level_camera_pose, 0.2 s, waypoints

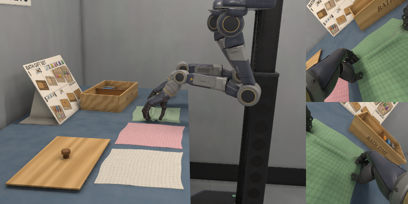R 43 460 1666, -2 100 -5, -99 -1 10, 41, tips 16 26 123, 21 76 125, 4 89 125, -12 80 122, -28 82 110. L 20 460 1456, -2 100 5, 99 2 -11, 43, tips 15 -23 124, 21 -78 125, 4 -84 125, -12 -81 122, -27 -83 109. Base. Camera 475, 0 26 97, 100 -2 0
R511615666498600495401499510041t500500500i500500500m500500500r500500500l500500500 L505615614498600505599502489043t500500500i500500500m500500500r500500500l500500500 B500500500

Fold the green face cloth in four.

R511616666499600495401500510058t499483501i501508500m500493501r500505500l500505500 L506616614499600505599501489061t500515501i501492500m500501500r500496500l500496500
